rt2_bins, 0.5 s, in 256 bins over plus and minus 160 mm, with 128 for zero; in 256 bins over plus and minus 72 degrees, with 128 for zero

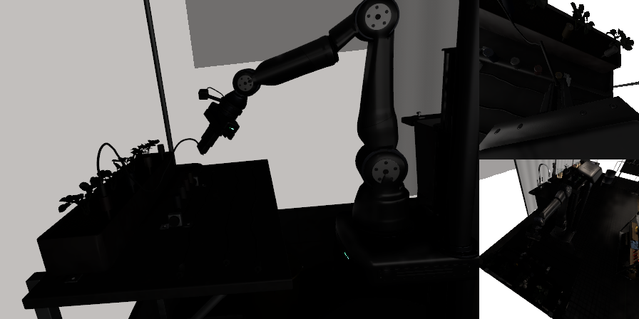R 536 -65 136, 65 -9 -76, 42 -78 46, 11. Base. Camera 379 865 348, 6 -96 -27, -99 -3 -11

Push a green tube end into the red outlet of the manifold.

0 153 155 117 174 113 129 255 128 128 128
